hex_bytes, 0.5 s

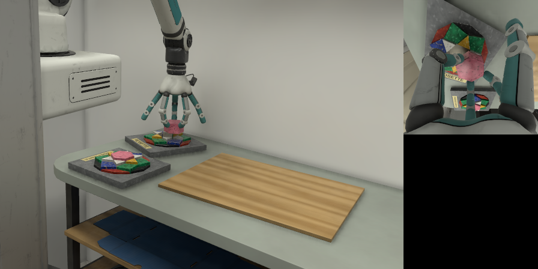R -66 325 1281, 1 100 -1, 6 -1 -100, 54, tips 0 -34 146, 93 -30 144, 21 28 146, -21 28 146, -96 -31 142. Base. Camera 416, 2 27 96, 100 -7 0

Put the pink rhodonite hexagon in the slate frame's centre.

72271187C800800800C0E80080080080080080080080080080D7FE7FE800800800800800800
